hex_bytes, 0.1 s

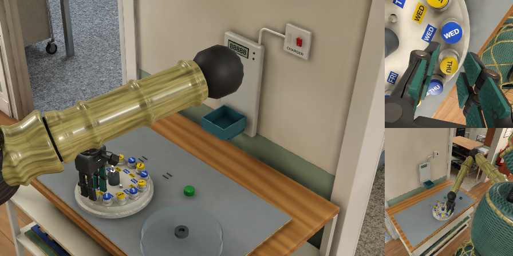R -268 1151 1301, 0 100 0, -53 0 -85, 34. Base. Camera 1243, 1 58 81, 100 -2 0

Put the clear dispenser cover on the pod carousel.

85C7F57AA800800800889800800800
